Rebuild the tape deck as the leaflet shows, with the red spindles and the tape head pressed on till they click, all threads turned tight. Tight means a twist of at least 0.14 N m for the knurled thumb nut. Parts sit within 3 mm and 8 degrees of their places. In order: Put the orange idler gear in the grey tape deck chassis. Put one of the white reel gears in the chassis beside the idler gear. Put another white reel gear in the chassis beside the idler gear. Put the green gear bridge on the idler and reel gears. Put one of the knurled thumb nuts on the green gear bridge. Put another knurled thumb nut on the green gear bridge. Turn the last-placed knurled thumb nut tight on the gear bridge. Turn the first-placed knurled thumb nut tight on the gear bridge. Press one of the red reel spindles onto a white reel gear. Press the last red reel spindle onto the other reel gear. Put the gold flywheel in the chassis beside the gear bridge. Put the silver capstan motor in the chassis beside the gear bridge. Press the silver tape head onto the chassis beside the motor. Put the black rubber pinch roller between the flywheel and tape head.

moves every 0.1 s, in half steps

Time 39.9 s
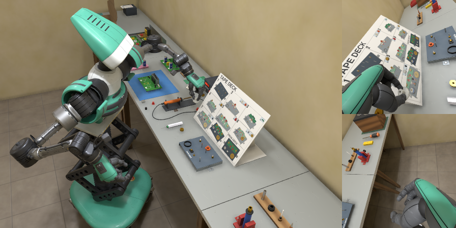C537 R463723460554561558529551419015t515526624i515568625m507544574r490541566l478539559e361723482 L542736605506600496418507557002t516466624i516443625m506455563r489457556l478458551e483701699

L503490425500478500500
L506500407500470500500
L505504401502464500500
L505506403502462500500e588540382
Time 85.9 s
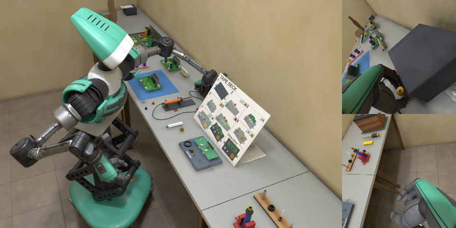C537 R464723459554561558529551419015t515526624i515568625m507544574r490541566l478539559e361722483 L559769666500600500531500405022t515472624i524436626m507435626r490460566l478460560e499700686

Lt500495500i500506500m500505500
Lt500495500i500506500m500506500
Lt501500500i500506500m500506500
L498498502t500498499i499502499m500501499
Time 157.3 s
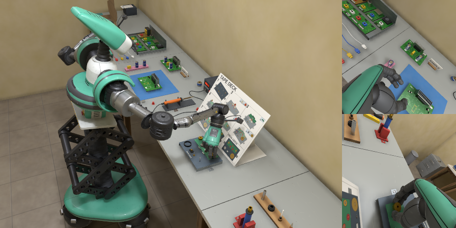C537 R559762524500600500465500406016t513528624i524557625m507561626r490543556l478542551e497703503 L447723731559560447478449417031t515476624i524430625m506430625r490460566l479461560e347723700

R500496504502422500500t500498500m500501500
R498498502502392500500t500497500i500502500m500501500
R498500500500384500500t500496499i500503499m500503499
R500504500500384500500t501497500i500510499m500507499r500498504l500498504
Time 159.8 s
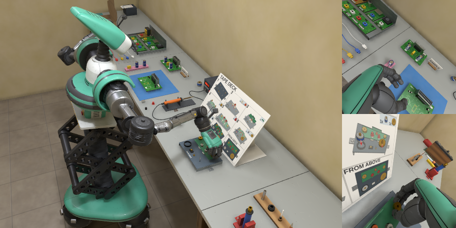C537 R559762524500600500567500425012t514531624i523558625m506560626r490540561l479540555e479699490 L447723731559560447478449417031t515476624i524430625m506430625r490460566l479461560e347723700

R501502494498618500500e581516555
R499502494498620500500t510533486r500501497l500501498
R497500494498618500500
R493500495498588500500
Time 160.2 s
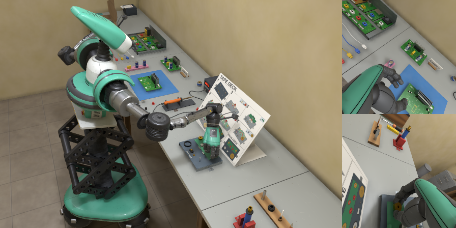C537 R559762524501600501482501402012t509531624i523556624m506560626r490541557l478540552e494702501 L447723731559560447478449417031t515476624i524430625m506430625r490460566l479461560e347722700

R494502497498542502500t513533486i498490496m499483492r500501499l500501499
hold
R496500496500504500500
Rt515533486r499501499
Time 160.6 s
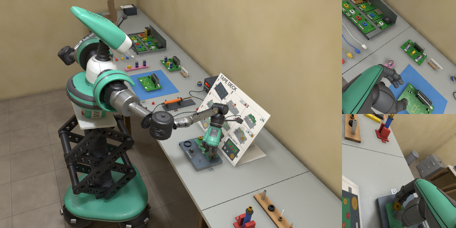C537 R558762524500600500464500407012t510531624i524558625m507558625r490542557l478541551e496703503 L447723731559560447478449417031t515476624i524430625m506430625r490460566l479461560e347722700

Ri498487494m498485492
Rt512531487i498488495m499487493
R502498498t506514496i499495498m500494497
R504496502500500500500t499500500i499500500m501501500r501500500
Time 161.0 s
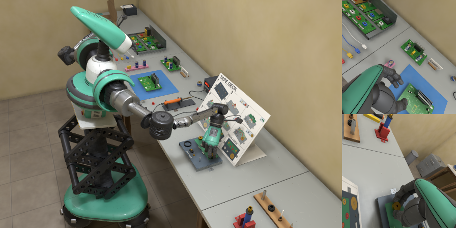C537 R558762524500600500464500407012t511531624i525558625m507558625r489543556l478541551e496703503 L447723731559560447478449417031t515476624i524430625m506430625r490460566l479461560e347722700

R504496502500468500500t500499500i499501500m500501500
R504496500500422500500t500498500i499502500m500501500
R502498500502392500500t501498500i499502500m500501500
R500502500502384500500t500497500i500504500m500503500
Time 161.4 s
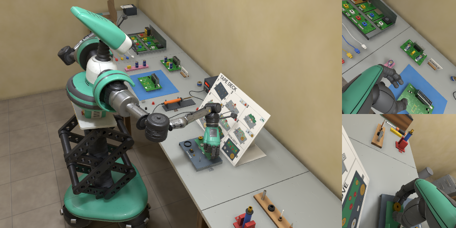C537 R559762524500600500508500400018t511528625i524560625m507561626r491543556l478541551e490702497 L447723731559560447478449417031t515476624i524430625m506430625r490460566l479461560e347722700

R500504500502384500500t502494499i500507500m500509499r500498504l501498502
R500504500500384500500t503496500i500507500m500508499r500499504l501497503
R498502500500416500500t504498500m500504500r499500505l500498505
R498502500500460498500r499499505
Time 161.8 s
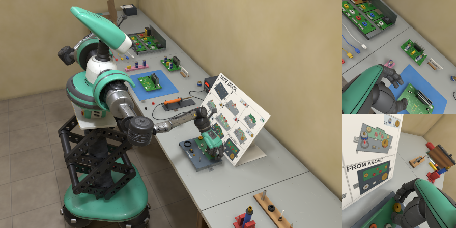C537 R559762524500600499574500433029t514524624i524568625m507569625r490541560l479539554e475697488 L447723731559560447478449417031t515476624i524430625m506430625r490460566l479461560e347722700

Rt502501500r500499505l500500503
R500502500502500500500
Rr500500502l501500502
Rt502501500
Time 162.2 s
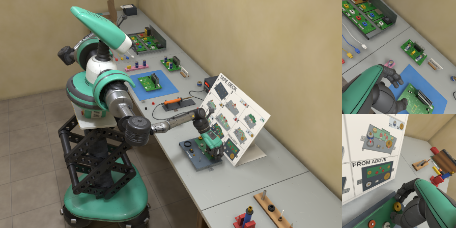C537 R559762524500600500577500436029t515525624i524568625m507568626r490540565l479539558e474697487 L447723731559560447478449417031t515476624i524430625m506430625r490460566l479461560e347722700

Rm500498499r500500501l500500502
Rt500505500i500496500m500494499
Rm500495500
Ri500496500m500496500
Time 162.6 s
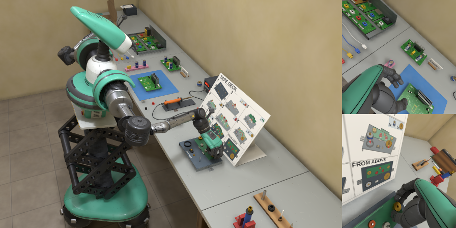C537 R559762524500600500577500436022t515527624i524566625m507564625r490540566l478539559e474697487 L447723731559560447478449417031t515476624i524430625m506430625r490460566l479461560e347722700

Rt500504500i500496500m500496500
Rt500504500i500496500m500495500
Rt500505500i500496500
Rt499500500i500496500m500501500
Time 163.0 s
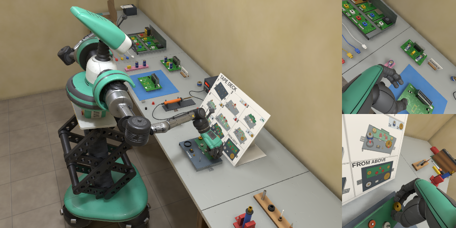C537 R559762524500600500577500436017t515529625i524560625m507561626r490540566l478539560e474697487 L447723731559560447478449417031t515476624i524430625m506430625r490460566l479461560e347722700

Ri500496500
Ri500495500
Rt500511497i499497499m499495498
Rt502524492i498492496m499489495r500500497l501501498
Rt504536485i497486493m499484492
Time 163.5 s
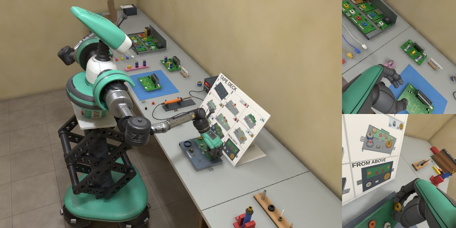C537 R559762524500600500577500436014t515530624i523558625m506560625r490540566l479539559e474697487 L447723731559560447478449417031t515476624i524430625m506430625r490460566l479461560e347722700

R502502498t504535484i497485493m499484492r500500497l501501497
R502502498500502500500t504534485r500500497
R502502496500534500500l500500498
R501502494498578500500i498484494m501485493r500500497l500500498
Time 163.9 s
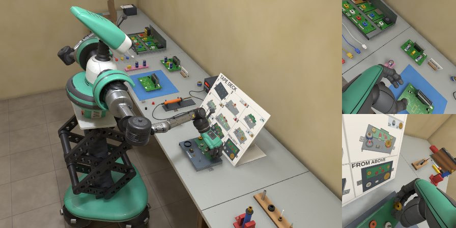C537 R559762524500600501572500430012t515532624i522558625m504559624r490540562l479540556e476698488 L447723731559560447478449417031t515476624i524430625m506430625r490460566l479461560e347722700

R501500492498608500500r500500497l500500498
R499500492498618500500e581518555
R497500492498620500500t510534485i498488495m498483492r500501497l500501498e578510559
R493500493496618502500t514534485i497490495m497482491l500501498
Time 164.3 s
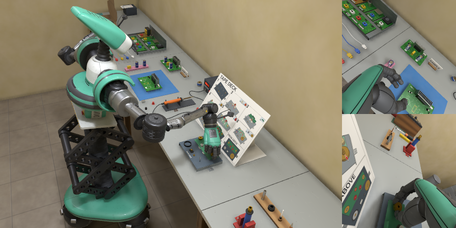C537 R559762524501600501512501401011t507532623i524555624m508561625r490540559l479540554e491701498 L447723731559560447478449417031t515476624i524430625m506430625r490460566l479461560e347722700

R493500495498586502500t516534485l500501498
R494498497498542502500t519533485i497490495r499501499l500501498
R498498496i497486493m501487493r499501499
R500498496500504500500t519533485i497484493m502489495
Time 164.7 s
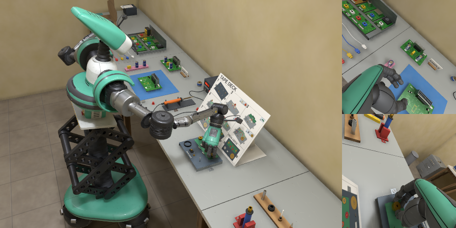C537 R558762524500600500465500406007t507534623i524558625m504554622r490542557l478541551e497703503 L447723731559560447478449417031t515476624i524430625m506430625r490460566l479461560e347723700

R503500494t518533485i496482492m502493497r500501499
Rt516530487i496483493m501494497
R506498495t507514496i497493497m499497498
R510494499500500498500t499500500i498501500m498500499r500499500
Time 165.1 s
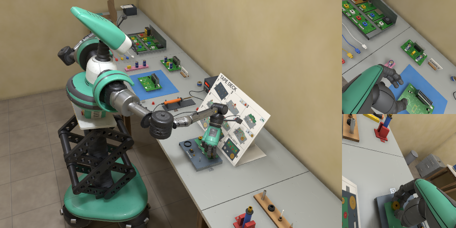C537 R558762524499600500464500407007t509533623i527558625m505555623r490543556l478542551e497703503 L447723731559560447478449417031t515476624i524430625m506430625r490460566l479461560e347723700

R510494499500468498500t499499500i498502500m499501500
R506496499502422500500t500498500i499502500
R504498500502392500500t501498500i500502500m500500499
R504500500502382500500t501498499i500504500m500502499
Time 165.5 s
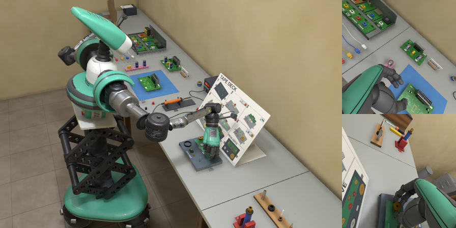C537 R559762524499600500507500400014t507530623i525560625m504558624r490541556l478542551e490701497 L447723731559560447478449417031t515476624i524430625m506430625r490460566l479461560e347723700

R504502500502382500500t505494500i500507500m501509500r500500503l500499504
R502502502502384500500t507494500i499506500m502511501r500499504l500499503
R498502502502416498500t509495501m502509502r500499507l501498506
R498500500500460498500t506498501m501503501l500499503
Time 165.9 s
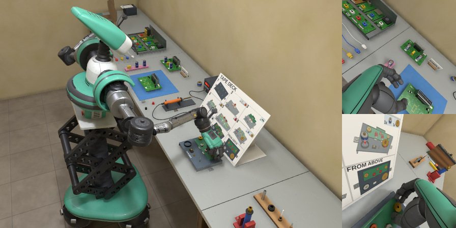C537 R559762524500600500574500433029t514524623i524568625m506568624r490541560l478540555e475698487 L447723731559560447478449417031t515476624i524430625m506430625r490460566l479461560e347723700

Rt502500501i499501500m501502501r500500504l501499505
Rt500508499i499497499m500498499r500500502l500500502
Rr500501500l501500500
Rt500508498i500496499m500497499r500500499
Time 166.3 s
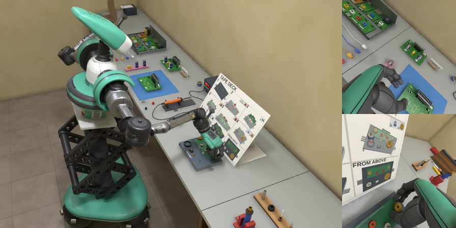C537 R559762524500600499577500436024t516528624i523566624m506568624r490540564l479539558e474698487 L447723731559560447478449417031t515476624i524430625m506430625r490460566l479461560e347723700

Rt500506499i500497500m500498500r500500498l500500498
Rt500507499i500497500m500498500r500500498
Rt500508499i499497500m500497500
Rt500510498i499497500m500496500r500501499l500500499
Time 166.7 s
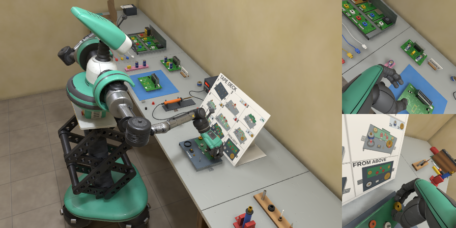C537 R559762524500600500577500436019t516530624i523563624m506565624r490541562l478540556e474698487 L447723731559560447478449417031t515476624i524430625m506430625r490460566l479461560e347723700

Rt500511497i500496499m500496499r500501499
Rt501513496i500495499m500496499l501501499
Rt501514496i500495499m500496499r500500499l501501499
Rt501515496m500495499
R504500496500502500500t501517495i499495499m500495498r500500499l500500499
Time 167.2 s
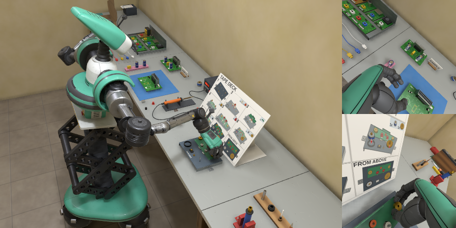C537 R559762525500600500577500436014t516532624i523559624m506562624r490541561l479540555e474698487 L447723731559560447478449417031t515476624i524430625m506430625r490460566l479461560e347723700

R503500494500534500500t501518494i499494498m500494498r500500499
R503500492500578500500t501520493m500493497l500500499
R503500492500608500500t501521493i499493498r500500499
R501500492498618500500t504522492m499492497e583514557
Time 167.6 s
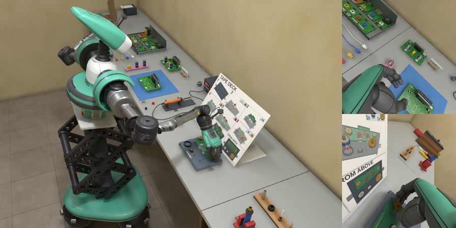C537 R559762524500600501543501410013t512532624i523558624m507562624r490541560l479540554e483700492 L447723731559560447478449417031t515476624i524430625m506430625r490460566l479461560e347723700

R497500490496620500500t507524491r499501499l500500499e576510560
R493500491496620500500t508525491m499490496r499501499e565510558
R493500493496588500500t509526490i499494498r500501499l500501499
R493500495498542502500
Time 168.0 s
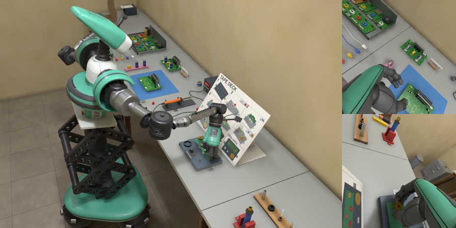C537 R559762524501600500469500405012t513532624i524557624m506562624r490542559l478541553e496702503 L447723731559560447478449417031t515476624i524430625m506430625r490460566l479461560e347722700

R495500494t508528489i498492497m500489496r500500499
hold
Rt504526489m499489495r500500499l500500499
R496498498t501512496i499497499m499495498
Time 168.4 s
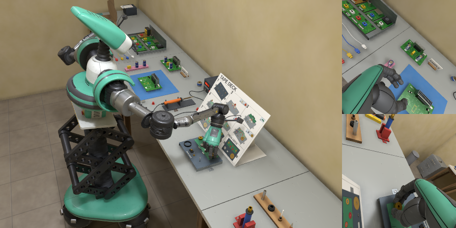C537 R559762524500600500465501406011t517533624i523556624m506562624r490542558l478541552e497703504 L447723731559560447478449417031t515476624i524430625m506430625r490460566l479461560e347722700

R496494500t499500500i501500500m499500500r500500501l500500501
R496494502500470500500t499499500i500501500m500501500r500500501l500500501
R496496500500424500500t500498500i500502500m500502500
R498498500500394500500t500498500i500502500m501502500
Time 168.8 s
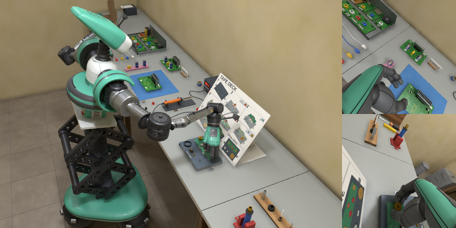C537 R559762524500600500497500400017t517529624i524559624m506564624r490542559l478541553e494702500 L447723731559560447478449417031t515476624i524430625m506430625r490460566l479461560e347722700

R498500500500384500500t499497500i500504500m500504500
R500502500502382500500t499496499i500507500m500504500r500500502l501499502
R500504500502382500500t498496500i500507501l501499503
R500500500500414500500i500505501r500497504l500500503
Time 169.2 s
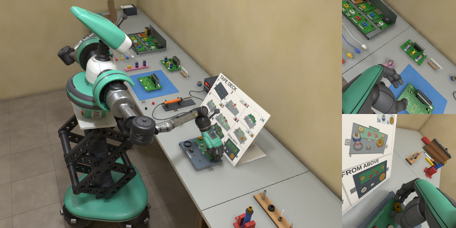C537 R559762524500600500570500429026t516526624i524566625m506568625r490542560l478540555e478698489 L447723731559560447478449417031t515476624i524430625m506430625r490460566l479461560e347722700

R498500500500458500500i500503501m500501501r500498504l500500503
hold
Rr500500502
Rt500501500m500499500r500500502l501499502
Rt501505501m500495500r500500502
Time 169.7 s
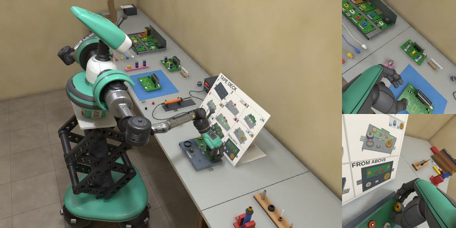C537 R559762524500600500577500436029t514525624i524569626m506568625r490540565l478540558e474697487 L447723731559560447478449417031t515476624i524430625m506430625r490460566l479461560e347722700

Rt501504500
Rt501505500m500495500
Rt500506500m500495500
Rt500501500m500495500
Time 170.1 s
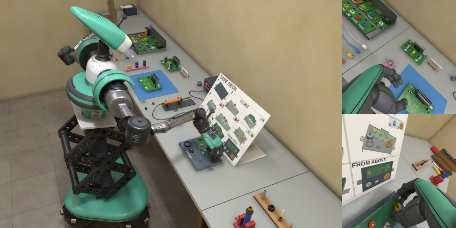C537 R559762524500600500577500436023t515528625i524569626m506563626r490540566l479539559e474697487 L447723731559560447478449417031t515476624i524430625m506430625r490460566l479461560e347722700

Rm500495500
Rt500505499i500498500m500498499
Rt502519494i499491498m500493496r500500498l500500499
Rt503532488i498486496m500488493r500500497l500500497
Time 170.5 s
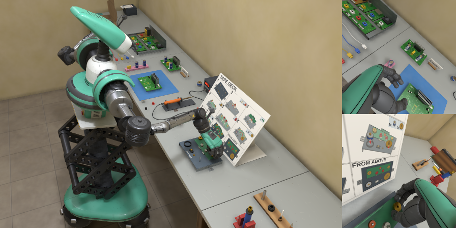C537 R559762524500600500577500436016t515530624i523563625m506560625r490540565l479539559e474697487 L447723731559560447478449417031t515476624i524430625m506430625r490460566l479461560e347722700

Rt504536484i498484495m499484492
Rm499483491r500500497
R506500497500502498500m499482491r500500497l501501498
R506500495500534498500l501501498
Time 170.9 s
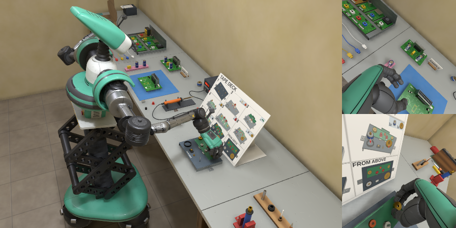C537 R559762524500600500575500434012t516532624i523559624m506560625r490540561l479540556e474697487 L447723731559560447478449417031t515476624i524430625m506430625r490460566l479461560e347722700

R503500494498578500500r500500497l501501498
R503500494498608500500l500500498
R503500494498618500500i498492497r500501497l500500498e583518557
R499500492498620500500
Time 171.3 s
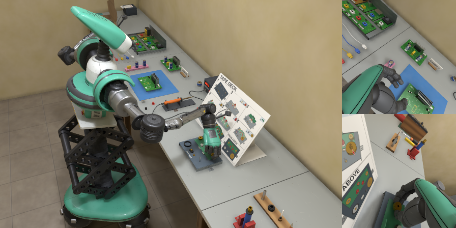C537 R559762524500600501523501403011t508532623i523558623m507560625r490540559l479540553e487701495 L447723731559560447478449417031t515476624i524430625m506430625r490460566l479461560e347722700

R497500494498618500500t513533485l500501498
R497498494496588500500
R502498496498542500500t518532486i498491496r499501499
Ri498489495m499489494
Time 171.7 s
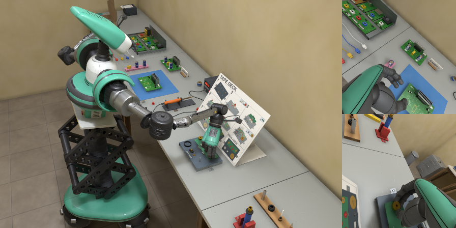C537 R558762524499600500465500406007t506536622i523559624m506555623r490541557l479541552e496703503 L447723731559560447478449417031t515476624i524430625m506430625r490460566l479461560e347722700

hold
Rt516527488m499492496r500501499
R512496495t507512496i499495498m500497499
R512492499t499499500i501500500m500501501r500499500
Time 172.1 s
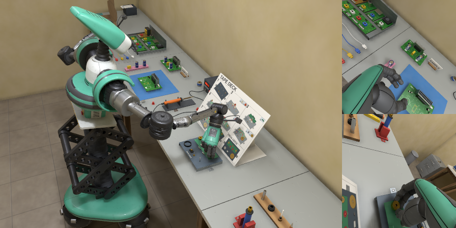C537 R557762524499600500465500406007t507536622i523561624m506553623r490542556l478541551e496703503 L447723731559560447478449417031t515476624i524430625m506430625r490460566l479461560e347722700

R512492499500470498500i500501500m501502500r500499501
R512494499500424498500t500499500i500501500m500502499
R510498499502392498500t501498500i500502500m501501499
R506500499502382500500t502498499i500504500m500501498
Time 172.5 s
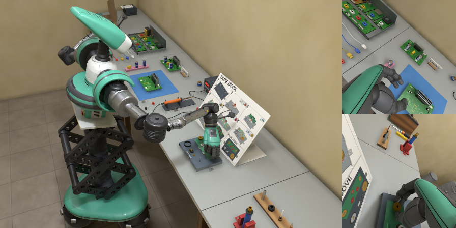C537 R559762524500600500507500400014t505531623i523562624m506559624r490541557l478541551e490702497 L447723731559560447478449417031t515476624i524430625m506430625r490460566l479461560e347722700

R504502502502382500500t506494500i500507501m500507500r500500502l500500503
R502502502502384500500t509494501i500505501m500509501r500501504l500499503
R500500502500416498500t510495501m500510502r500500505l501497504
R498500500500460498500t505498501i501500500m500504501l501498504
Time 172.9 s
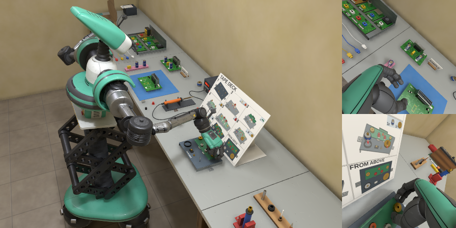C537 R559762524500600499576500435030t515524624i523569625m506569625r490541561l479539555e475698488 L447723731559560447478449417031t515476624i524430625m506430625r490460566l479461560e347722700

Rt501500501m500500501l500499504
Rt499500501i501501501m500501501r500499504l500500503
Rt500507499i500498500m500498500r500499502
Rt500509498i499496499m500496498l501500500
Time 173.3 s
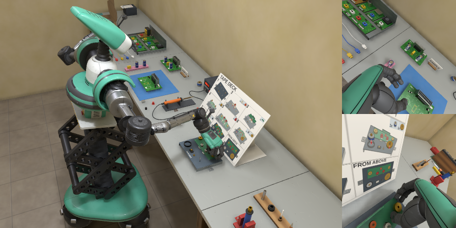C537 R559762525500600500577500436027t515527624i524569625m506569625r490540565l479539559e474697487 L447723731559560447478449417031t515476624i524430625m506430625r490460566l479461560e347722700

Rm500496499r500501498l500501498
Rt500504499i499496499
hold
hold
hold
Rl501500500
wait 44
R500500498
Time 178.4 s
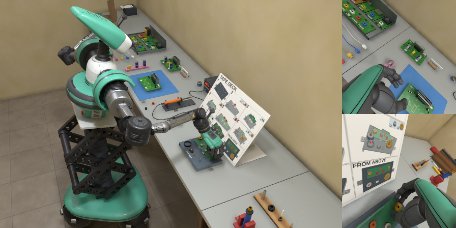C537 R559762524500600500577500436023t516529623i524569625m506565624r490541563l479540557e474697487 L447723731559560447478449417031t515476624i524430625m506430625r490460566l479461560e347722700

R500500496500532500500
R499500494500578500500
R502500496500608500500t500506499i500497500m500499500
R504500498498618500500t500507499m500498500r500500499l500500499
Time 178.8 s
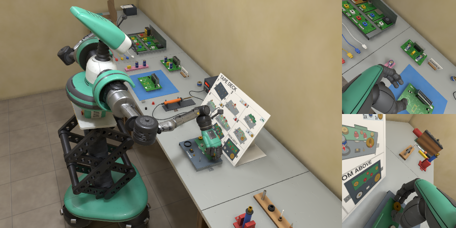C537 R559762524500600501542501409021t514528624i523565624m506565624r490541563l479540557e483700492 L447723731559560447478449417031t515476624i524430625m506430625r490460566l479461560e347722700

R502500496498618500500t501509498i500497500m500498499
R500500496498618500500t502511498i500497500m500497499e565516558
R498498496498586500500t503512497i500496499m500496499r500500499l500500499
R502498496496542500500t505513497
